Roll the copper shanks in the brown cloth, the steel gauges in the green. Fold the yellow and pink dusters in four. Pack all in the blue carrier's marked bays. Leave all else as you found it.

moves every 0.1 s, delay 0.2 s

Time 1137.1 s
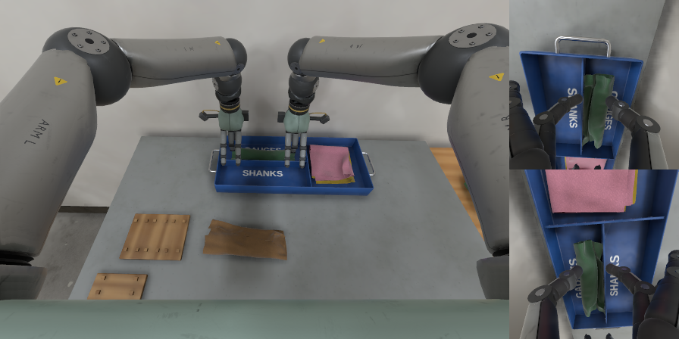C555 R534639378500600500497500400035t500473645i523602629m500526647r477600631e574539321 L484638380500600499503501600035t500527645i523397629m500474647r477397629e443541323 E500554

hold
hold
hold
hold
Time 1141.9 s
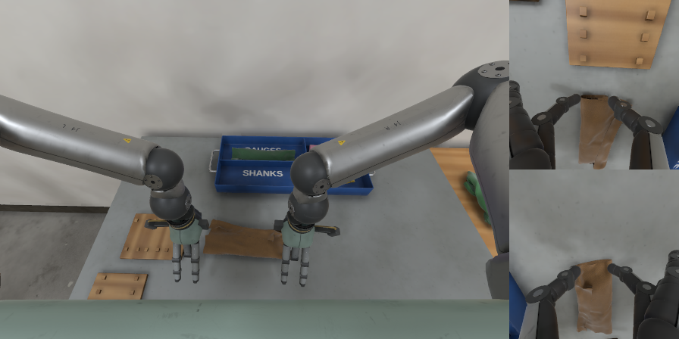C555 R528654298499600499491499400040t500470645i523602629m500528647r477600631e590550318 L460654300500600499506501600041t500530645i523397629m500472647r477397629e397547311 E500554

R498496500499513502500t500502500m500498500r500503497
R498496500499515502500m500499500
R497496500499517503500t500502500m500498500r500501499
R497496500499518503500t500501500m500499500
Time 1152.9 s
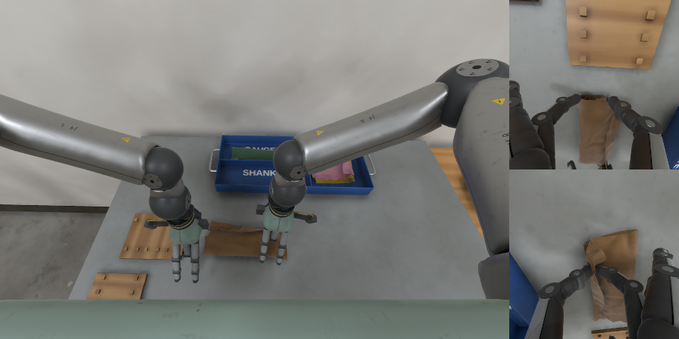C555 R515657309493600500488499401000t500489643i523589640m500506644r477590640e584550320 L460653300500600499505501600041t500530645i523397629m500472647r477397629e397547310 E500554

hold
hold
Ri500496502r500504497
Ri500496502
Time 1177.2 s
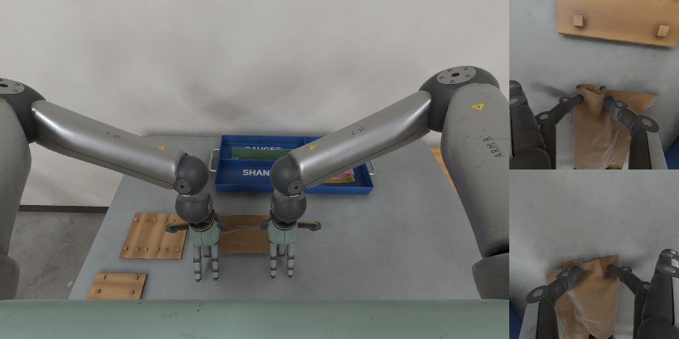C555 R520662303500600500500500400039t500471645i523597634m500528646r477599633e580553321 L470661302500600499500501600031t500525645i523398630m500476646r477402633e407555316 E500554

Rt500506499i500499501m500491498r500498501 Lt500499500m500503500
Rt500509498i500495504m500487497r500494505 L500502499t500494499i500502502m500509498r500498499
Ri500494505r500494505 Lt500492498i500506505m500512497r500502502
Rt500505499i500494505m500495499r500494505 Li500508506r500505504
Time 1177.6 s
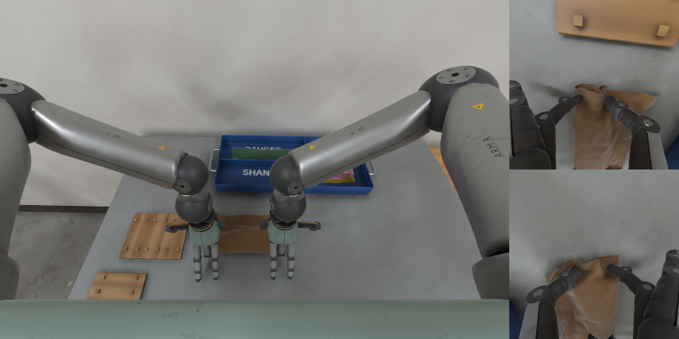C555 R520662303500600500500500400036t500472645i523601631m500526646r477601631e580553321 L470661302500600499500501600032t500526645i523398630m500476646r477402633e407555316 E500554

Rt500502500i500494505m500500501r500494505 Lt500496499i500507506m500504499r500507505
Rt500500501i500497502m500502501r500497502 Lt500499500i500503502m500500501r500504503
Rt500499502i500503498m500504502r500503498 Lt500501502i500497498m500496502r500497497
Rt500497502i500509493m500506502r500505496 Lt500503502i500493494m500494502r500491493
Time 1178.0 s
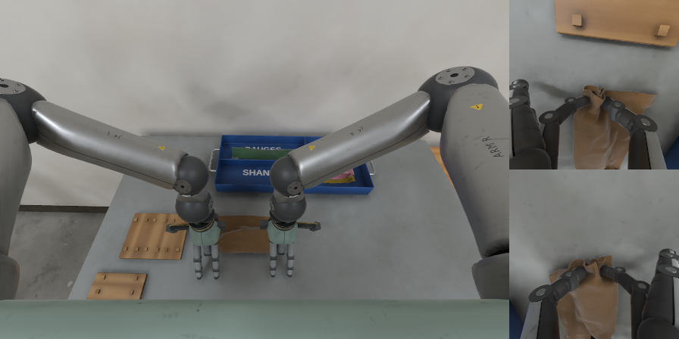C555 R520662303500600500500500400021t500478643i523594636m500517644r477594636e580553321 L470662302500600499500501600015t500519643i523405636m500486644r477406636e408555316 E500554

R500501498i500510492m500504502r500511491 Lt500504502i500492493m500495502r500490492
Rt500499501m500501501 L501501499t500502501m500499501r500494495
R500502499t500503499i500501499m500495499r500504497 Lm500496502
Rt500505499i500495504m500491498r500496503 Lt500502502r500499499
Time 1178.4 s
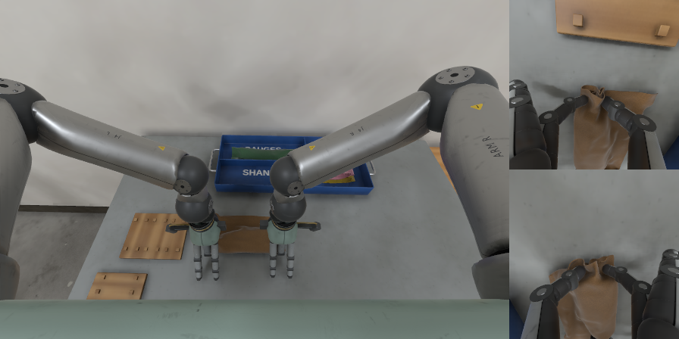C555 R519662303500600500500500400025t500477644i523600632m500520645r477597634e580553321 L470661302500600499500501600018t500519644i523402633m500483645r477400632e408555316 E500554

Ri500492507m500493498r500493506 Lm500495502
Rt500503500i500494505m500497500r500494505 Lt500503502m500496502
Rt500504500i500496503m500496500r500494505 Lt500500501m500501500
Rt500502500m500498500 Lt500496499i500498498m500507498r500502502
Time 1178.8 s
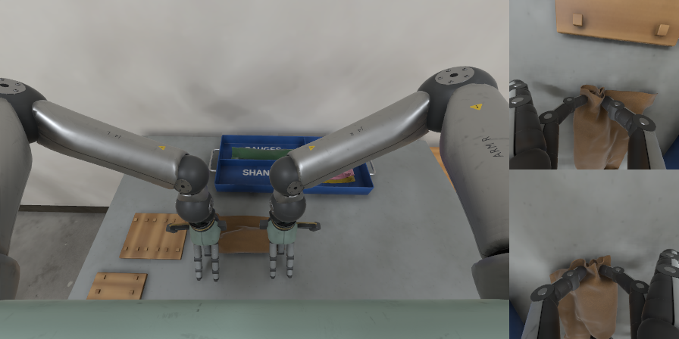C555 R519662303500600500500500400016t500480643i523596635m500514644r477598633e580553321 L470661302500600499500501600019t500519644i523401633m500483646r477398629e408555316 E500554

Rt500506499m500492498 Lt500492497i500501500m500512496r500506505
R500501499i500498501r500497502 Lt500490497i500504503m500515495
Rt500503500i500497502m500496499 Lt500493498i500505504m500510497r500506505
Rm500499500 Lt500497499i500504503m500504499r500506505
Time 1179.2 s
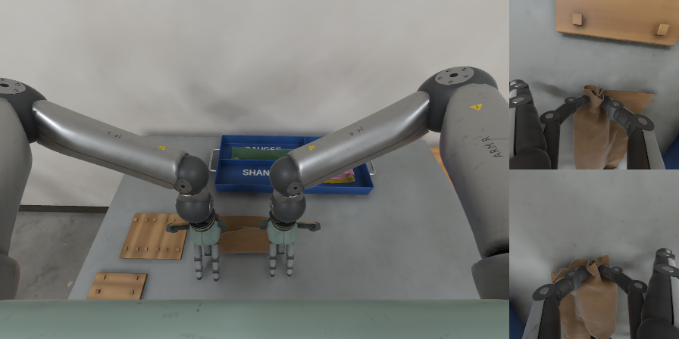C555 R519662303500600500500500400012t500482643i523592638m500512644r477592638e580553321 L470661302500600499500501600011t500517644i523403634m500487645r477399631e408555316 E500554

Rt500501501m500500501r500501499 Lt500498500i500501500m500502500r500506504
Rt500500501i500503498m500501501r500504497 Lt500500501i500497498m500500501r500501501
Rt500498501i500513490m500504502r500513490 Lt500503501i500488490m500496502r500491492
R500502498t500500501m500499500r500511491 L500501499t500499500i500491493m500502500r500492494
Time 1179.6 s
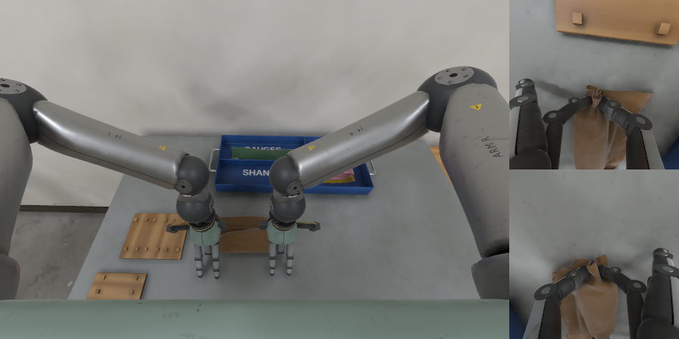C555 R519662303500600500500500400009t500484643i523590640m500511645r477590639e579553321 L470662302500600499500501600004t500513643i523410639m500491644r477407637e408555316 E500554

Rt500504499i500506495m500492498r500503497 Lt500495499i500498498m500507498r500499499
Rt500508497i500497502m500487495r500496503 Lt500495499i500503503r500504503
Rt500510497i500494505m500485494r500495504 Lt500494498i500504503m500509497r500506504
Rt500511496i500494505m500484493r500497502 Lt500492497i500504503m500512495r500506505
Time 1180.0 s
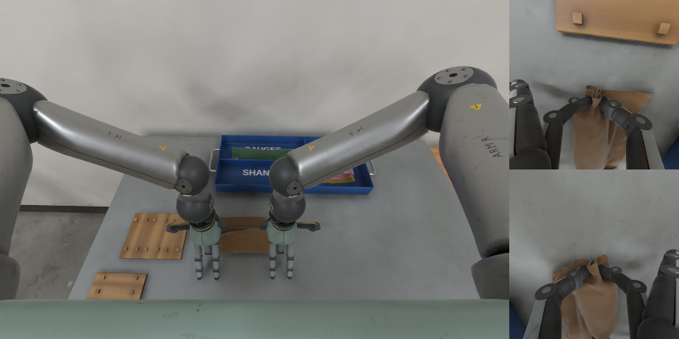C555 R519662303500600500500500400009t500484644i523600631m500511645r477598633e579553321 L470661302500600499500501600005t500514643i523403634m500491644r477402633e408555316 E500554

R500501499t500513495i500496503m500481491r500498501 Lt500490496i500504503m500515493r500507504
Rt500516493m500477488r500499501 L500501500t500487494i500504503m500518491r500507504
Rt500518491i500497502m500474484 Lt500484493i500502501m500523488r500506503
Rt500520490m500471482r500501499 Lt500480490i500501501m500528484r500507504
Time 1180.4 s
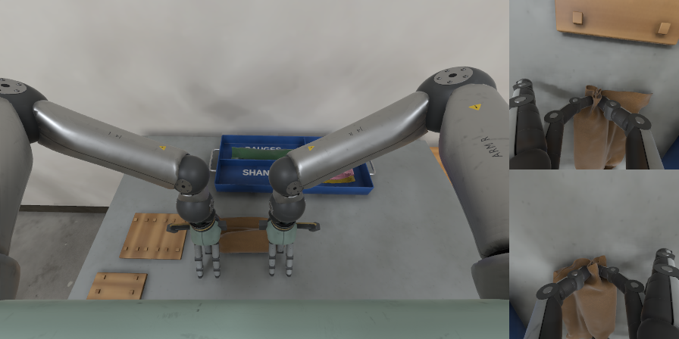C555 R519662303500600500500500400004t500487643i523592638m500508644r477589640e579554321 L470661302500600499500501600003t500513644i523408638m500492644r477409639e408555316 E500554

Rt500520490 Lt500479489m500529482r500507504
Ri500499501m500471482 Li500499499m500529482r500506503
R500501499t500520490i500498501
Ri500499500 Lt500479489i500501500r500502501
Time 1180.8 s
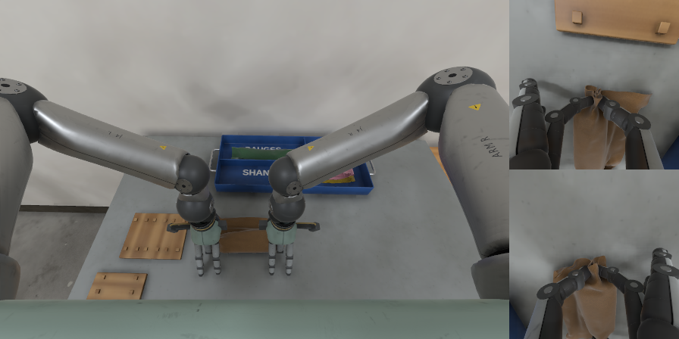C555 R519662303500600499500499400002t500487643i523589640m500508644r477586642e579554321 L471661302500600499500501600002t500512644i523412640m500493644r477418643e408555316 E500554

Li500503502r500501500
Li500505503
Lr500501500
Li500502501
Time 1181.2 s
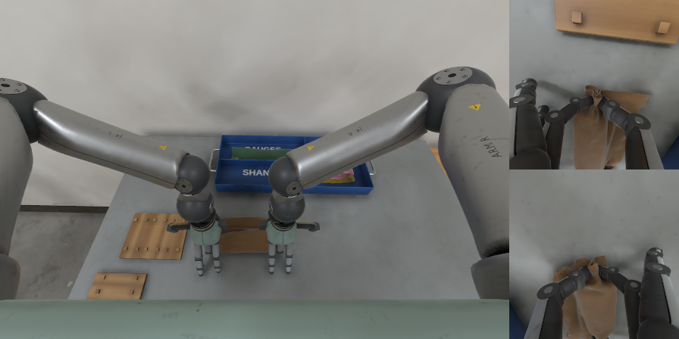C555 R519662303500600499500499400002t500488643i523584643m500508644r477584643e579554321 L471661302500600499500501600002t500512643i523413641m500493644r477421645e408555316 E500554

Li500501500
Li500501500
R500500499 L500500499i500502501
R500498499 L500498499i500503501e502495501
R500495499 L500496499501500500500i500503501
R500494499500499500500 L500494500i500503501
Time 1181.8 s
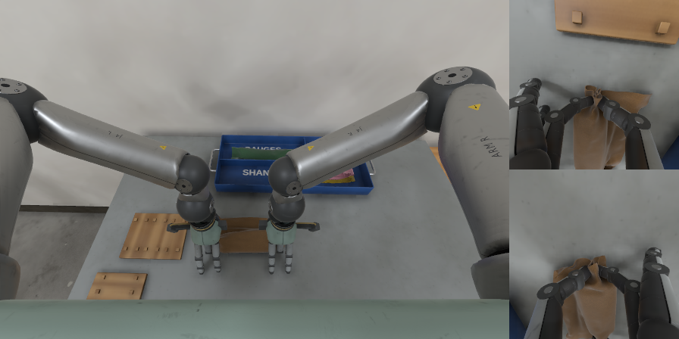C555 R519662303500600499500499400002t500488643i523583643m500508644r477584643e579554321 L471661302500600499500501600002t500512643i523417643m500493644r477423645e408555316 E500554

R500494499 L500494499i500503501
R500493499 L501493499i500502501m500529482
R500493499 L501493498
R500493499 L501493499
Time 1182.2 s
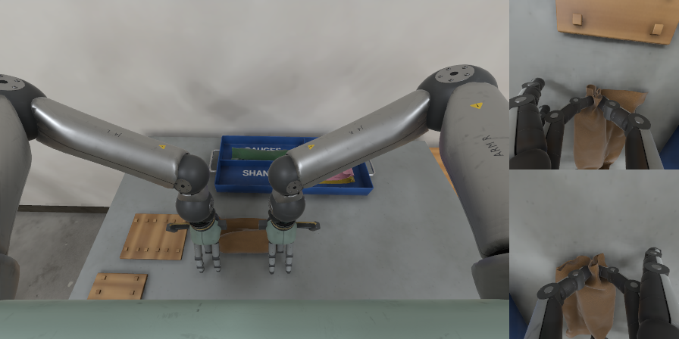C555 R519661303500600499501499400002t500488643i523583643m500508644r477584643e579553321 L471660302500600500500500600002t500512643i523421645m500493644r477423645e408553316 E500554

R500493499 L501493499
R499493499 L501493499
R499493499 L501493499
R499493499 L501493499
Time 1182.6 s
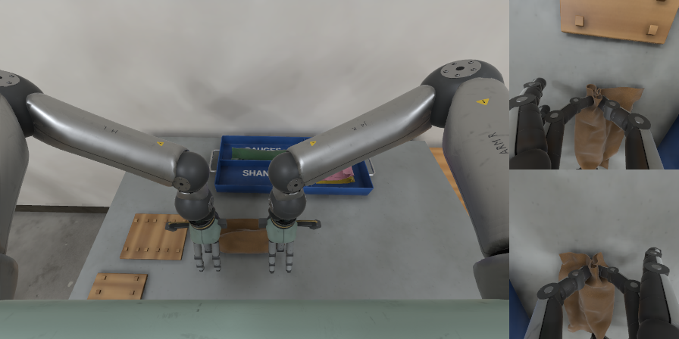C555 R519658303500600499501499400002t500488643i523583643m500507644r477584643e579551321 L471658302500600500500500600002t500512643i523422645m500493644r477423645e408551316 E500554

R500494499m500471482 L501493499
R500494499 L501494499
R500495499t500521490 L500496499
L500497499
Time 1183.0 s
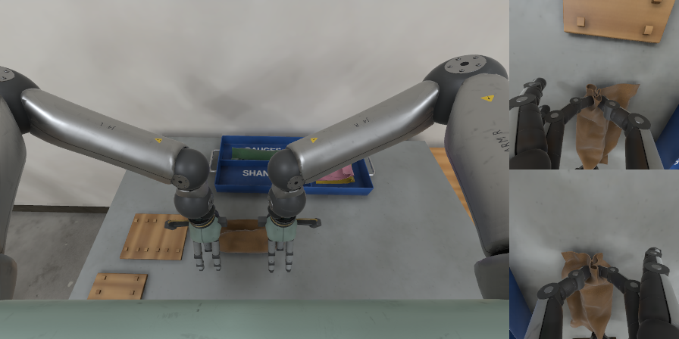C555 R518656302500600499501499400002t500488643i523583643m500507644r477584643e579549321 L471655302500600500500500600001t500512643i523422645m500493644r477423645e409550316 E500554

Rt500521489
Rm500470481 L500497499
hold
hold
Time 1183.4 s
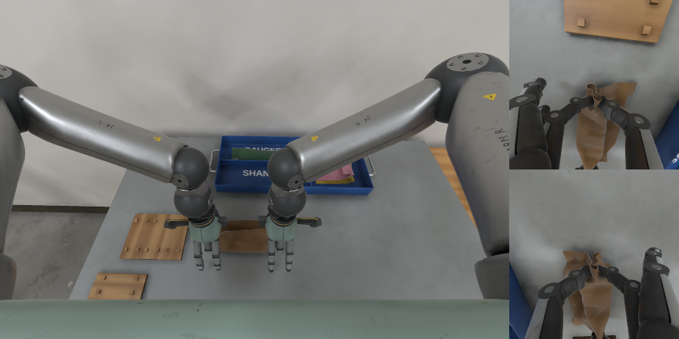C555 R518655303500600499501499400002t500488644i523583643m500507644r477584643e579548321 L471654302500600500500500600001t500512643i523422645m500493644r477423645e409549316 E500554

hold
L500499499
hold
hold
hold
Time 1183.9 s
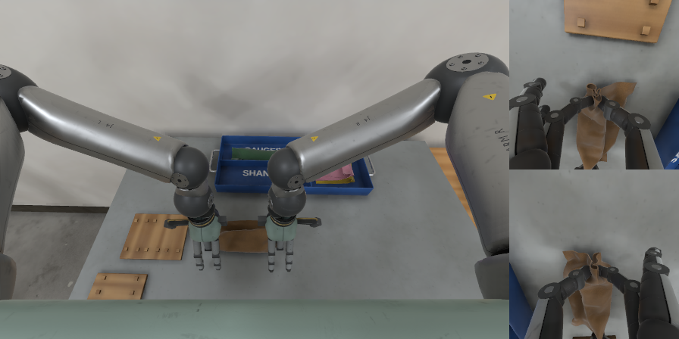C555 R518655303500600499501499400002t500488643i523583643m500507644r477584643e579549321 L471654302500600500500500600001t500512643i523422645m500493644r477423645e409549316 E500554

hold
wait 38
R500494499 L500495499
R500490499 L500491499500499500500
R501487499 L501487500
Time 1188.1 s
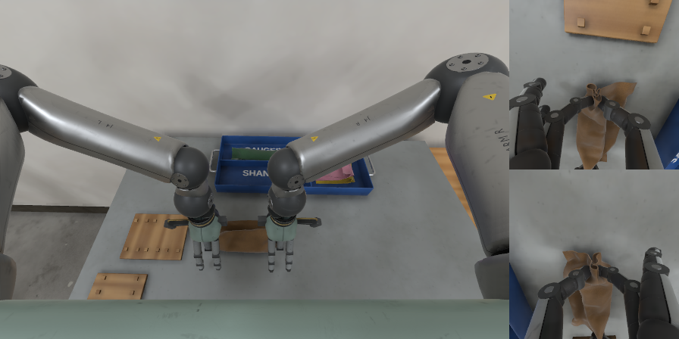C555 R518655302500600499501499400002t500488643i523583643m500507644r477584643e579549321 L471654302500600500500500600001t500512643i523422645m500493644r477423645e409549316 E500554

R501485499 L501485500
R501485500 L501485501
R501486501 L502486502
R501487502 L502487503
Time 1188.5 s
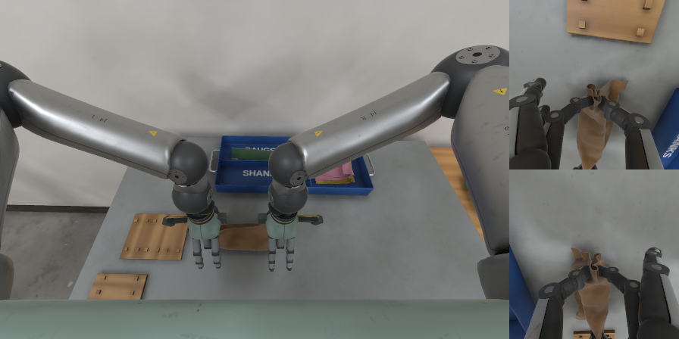C555 R518650303500600499501499400002t500488644i523583643m500507644r477584643e580545321 L472650302500600499499501600001t500512643i523422645m500493644r477423645e408546316 E500554

R502487504e505486498 L502488505
R503487506e504487497 L503488506
R504488507501501500500 L503488507
R504490508 L504489508500501500500
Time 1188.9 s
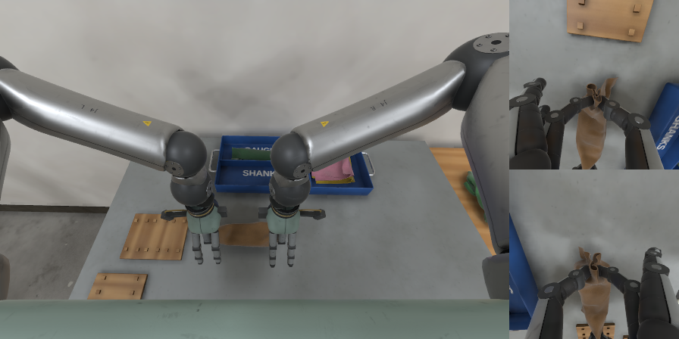C555 R518645304500600499501499400002t500488644i523583643m500507644r477584643e581541320 L472645304500600500499500600001t500512643i523422645m500493644r477423645e408542316 E500554

R504491508 L504491508
R504492508 L504493508
R504493508 L504493509
R505494507 L504494508
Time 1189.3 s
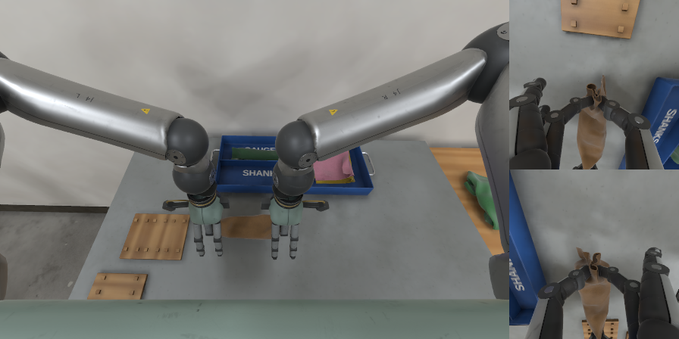C555 R520641308500600500500500400002t500488644i523583643m500507644r477584643e584537319 L474641308500600499500501600001t500512643i523422645m500493644r477423645e408539315 E500554

R505495507500501500500 L504495508
R505496508 L505496509
R506496509 L506496509e506495502
R507496508 L506496509500501500500
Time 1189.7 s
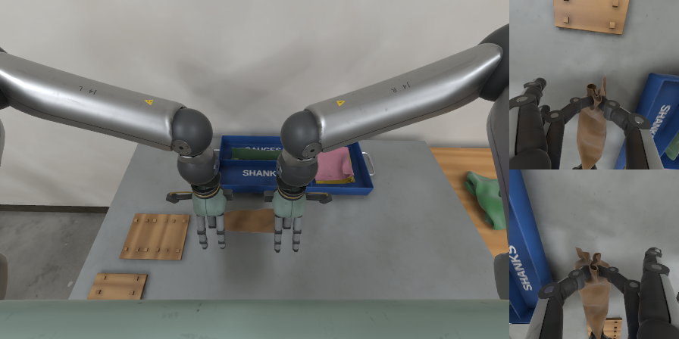C555 R522639312500600500500500400002t500488644i523583643m500507644r477584643e587536318 L476639312500600499500501600001t500512643i523422645m500493644r477423645e409538316 E500554

R507496508 L506497509
R507496509 L506497509
R507496509500501500500 L506497509
R506497508 L506497509
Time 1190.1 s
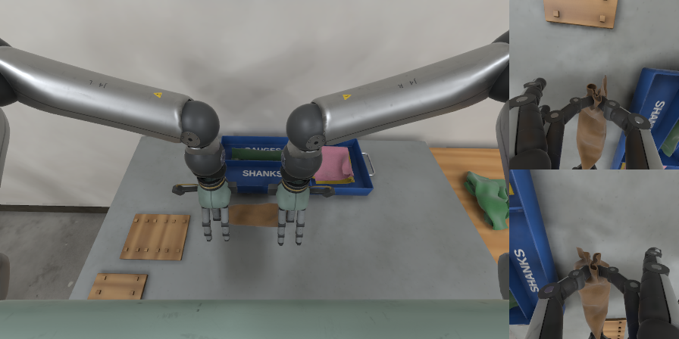C555 R524639316500600500499500400002t500488644i523583643m500507644r477584643e590536317 L478638317500600499501501600001t500512643i523422645m500493644r477423645e412537317 E500554

R506498508 L507497509501501500500
R507498509 L506498509
R507497509 L506498510
R507497509500501500500 L507498511
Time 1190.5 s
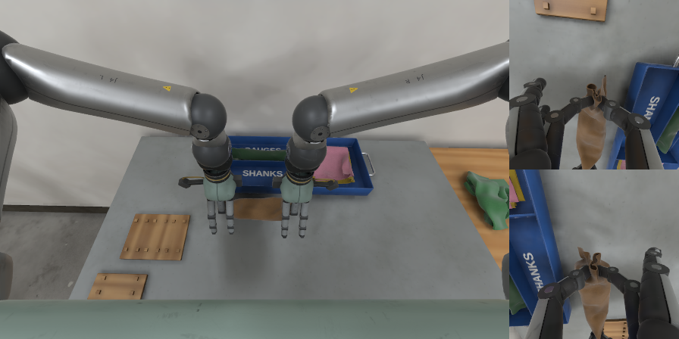C555 R527638320500600499498499400002t500488644i523583643m500507644r477584643e593535315 L481638321500600499501501600001t500512643i523422645m500493644r477423645e415537318 E500554

R507498510 L507498512500501500500
R507498510500501500500 L507498511
R506498509 L506498510
R505498506 L504498507
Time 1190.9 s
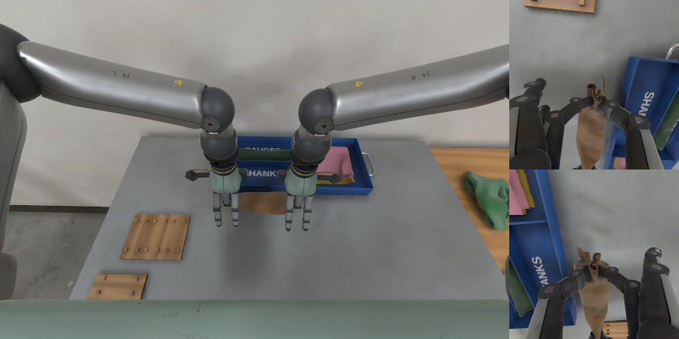C555 R530638325500600499498499400002t500488644i523583643m500507644r477584643e596535314 L484638327500600499502501600001t500512643i523422645m500493644r477423645e418537319 E500554

R503498504501501500500 L503498505501501499500
hold
L500497499500500500500
hold
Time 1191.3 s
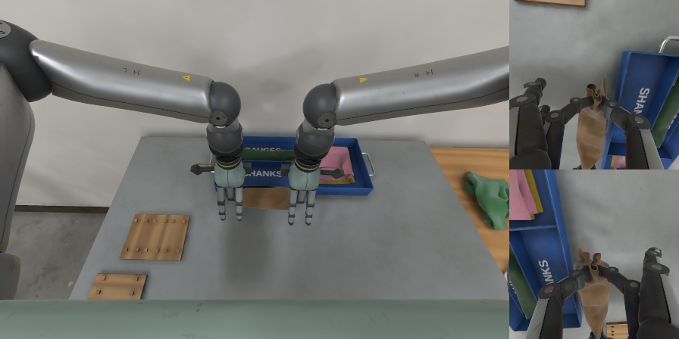C555 R533638329500600499497499400002t500488644i523583643m500507644r477584643e597535313 L486638330500600500503500600001t500512643i523422645m500493644r477423645e420537319 E500554

hold
hold
L499498499
L498498499
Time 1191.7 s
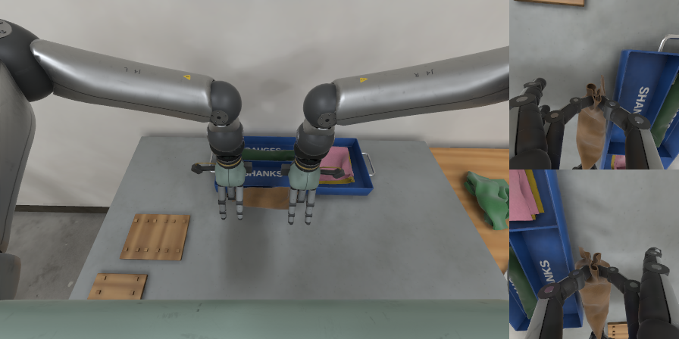C555 R533638329500600500496500400002t500488644i523583643m500507644r477584643e597535314 L487638331500600499503501600001t500512643i523422645m500493644r477423645e421537319 E500554

hold
hold
hold
hold
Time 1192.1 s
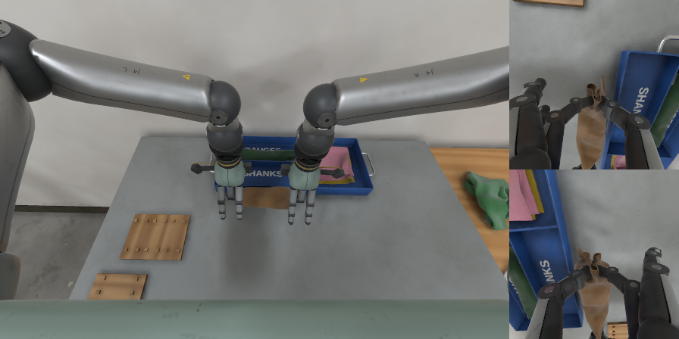C555 R533638329500600500496500400002t500488644i523583643m500507644r477584643e597535313 L486638331500600499503501600001t500512643i523422645m500493644r477423645e420537319 E500554

hold
hold
hold
hold
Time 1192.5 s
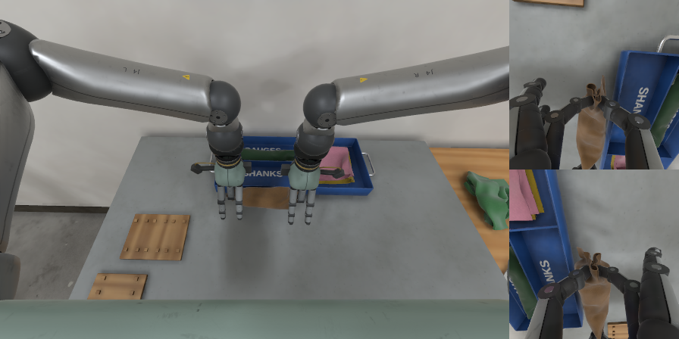C555 R533638329500600500496500400002t500488644i523583643m500507644r477584643e597535314 L486638331500600499503501600001t500512643i523422645m500493644r477423645e420537319 E500554

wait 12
R500499503 L499499502
R500500507500499500500 L499501506
R500501511 L500502510
R499502515 L500503514
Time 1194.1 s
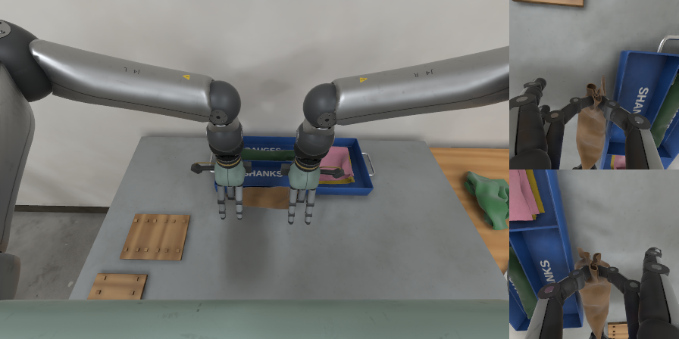C555 R533639330500600500496500400002t500488644i523583643m500507644r477584643e597536314 L486638331500600499503501600001t500512643i523422645m500493644r477423645e421537319 E500554

R499502515 L500502515
R499501515e491498503 L500501514
R500500514e492498503 L500501513e506500501
R500499513 L499500512e505499501
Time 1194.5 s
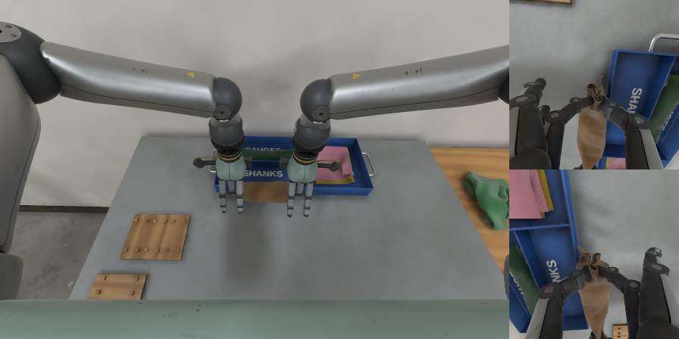C555 R533640336500600499497499400002t500488644i523583643m500507644r477584643e595537315 L486640337500600499503501600001t500512643i523422645m500493644r477423645e422538320 E500554

R500499512 L499499513e505500501
R500499513500500499500 L499499513e504500501
R500498513499500499500 L500498514
R500498513499500500500 L500499514499500500500
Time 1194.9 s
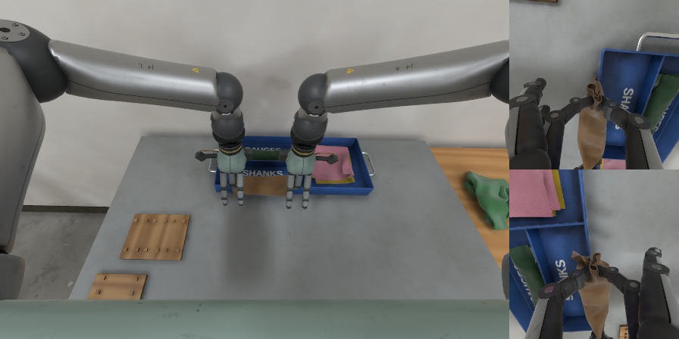C555 R533641342500600499497499400002t500488643i523583643m500507644r477584643e593536315 L486640343500600499503501600001t500512643i523422645m500493644r477423645e424538320 E500554

R500501513499500500500 L500501513
R500503512498500500500 L500503512498500500500
R500506509497500500500 L499506509497500500500
R500509507497500500500 L499509506497500500500
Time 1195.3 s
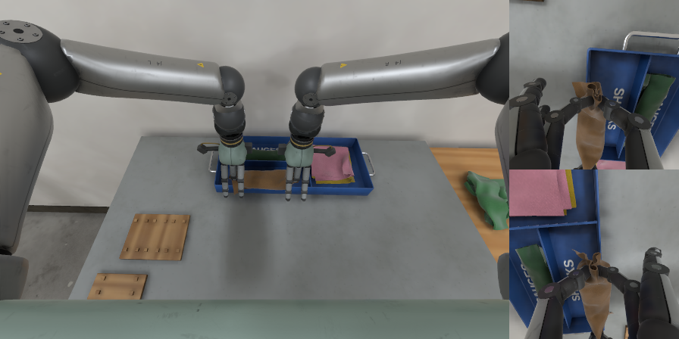C555 R533642349500600497497497400002t500488643i523583643m500507644r477584643e589537317 L487641350500600498503502600001t500512643i523422645m500493644r477423645e427539321 E500554

R500510506497500500500 L499511506497500500500
R499510507496500501500 L500510507496500500500
R499509508496500501500 L500509509497500500500
R500507510498500500500 L499507510498500500500
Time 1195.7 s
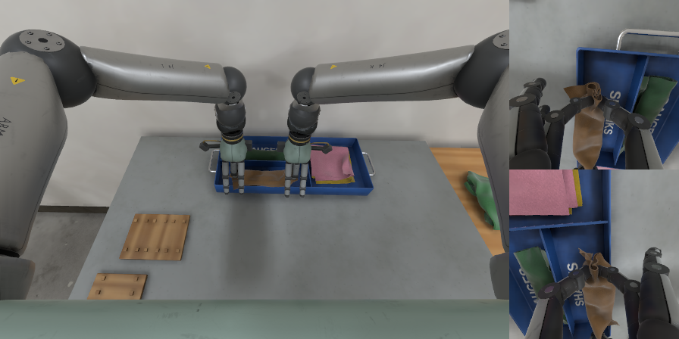C555 R533646353500600492497492400002t500488643i523583643m500507644r477584643e585540319 L486645354499600493503507600001t500512643i523422645m500493644r477423645e431542322 E500554

R500505511499500500500t500521489 L499506510498500500500t500479489
R500505511499500500500 L499505511
R500505510499500500500 L500505511499500499500
R499504509499500500500 L499505509
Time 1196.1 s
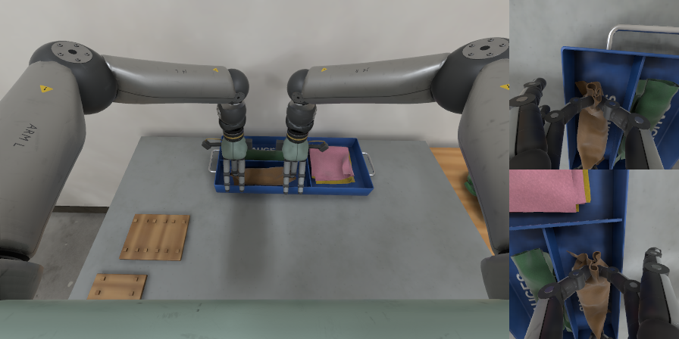C555 R533650357500599487497487401002t500488643i523583643m500507644r477584643e580544320 L486650358499599488503512599001t500512643i523422645m500493644r477423645e437546322 E500554

R499502505 L499503505499500500500
hold
R500499499500500500500
hold
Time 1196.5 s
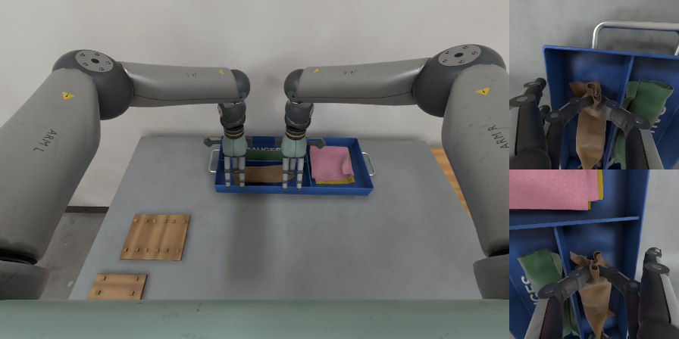C555 R533653361500599486497486401002t500488643i523583643m500508644r477584643e576546321 L486653363500599486503514599001t500512643i523422645m500493644r477423645e442548323 E500554

hold
hold
hold
R500498498
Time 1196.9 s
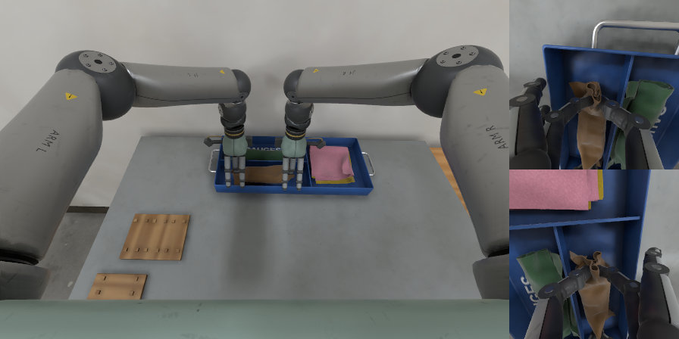C555 R533653362500599485497485401002t500488643i523583643m500508644r477584643e575546321 L487653363500599486503514599001t500512643i523422645m500493644r477423645e442549323 E500554

hold
hold
hold
hold
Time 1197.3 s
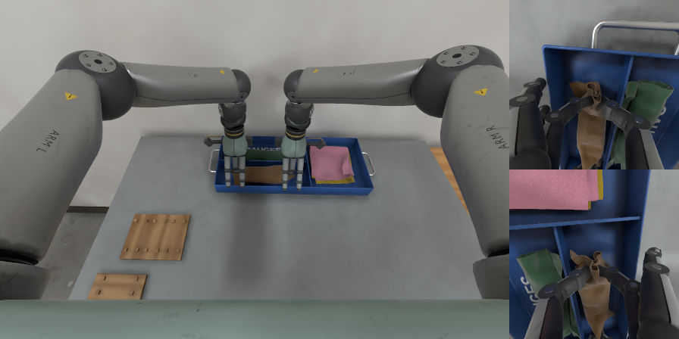C555 R533653361500599485497485401002t500488643i523583643m500508644r477584643e575546321 L487653363500599486503514599001t500512643i523422645m500493644r477423645e442549323 E500554

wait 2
R500499498 L499499498
R500501498 L499501498
R501503497 L499502497
R501503497 L499503496
R500503495 L498504495
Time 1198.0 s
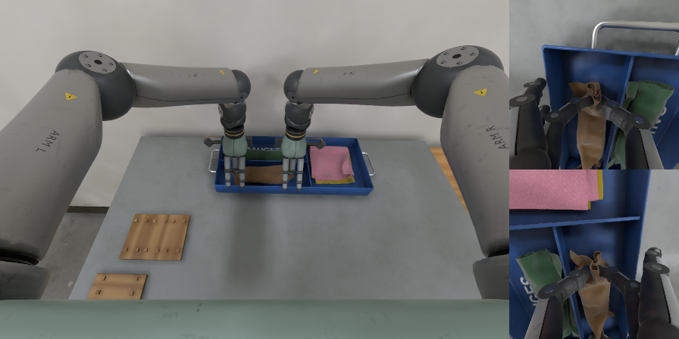C555 R533654361500599486497486401002t500488643i523583643m500508644r477584643e575547321 L486653363500599486503514599001t500512643i523422645m500493644r477423645e442549323 E500554

R500503494499500500500 L498504494
R500503494 L499503494499500500500
R500502494499500500500 L499501494
hold
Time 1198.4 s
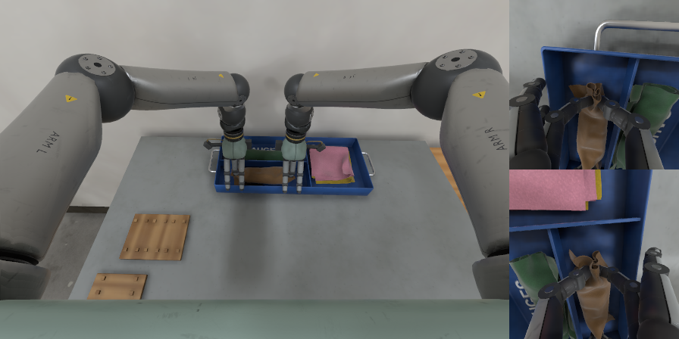C555 R533656360500599485497485401002t500488643i523583643m500508644r477584643e576548321 L486655362500599486503514599001t500512643i523422645m500493644r477422645e441550323 E500554

L500499497
L500499498
hold
hold
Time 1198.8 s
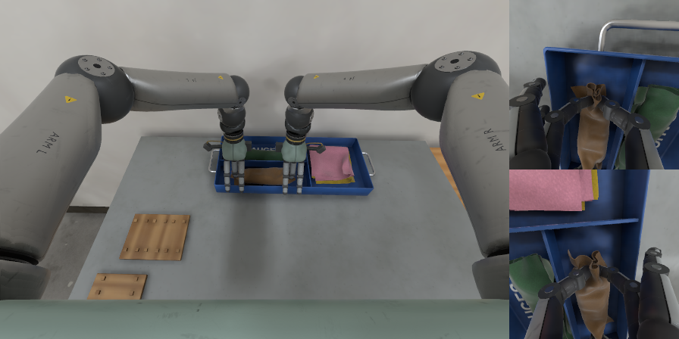C555 R533656359500599484497484401002t500488643i523583643m500508644r477584643e576548321 L486656360500599485503515599001t500512643i523422645m500493644r477422645e441550323 E500554

hold
hold
R500498497
hold
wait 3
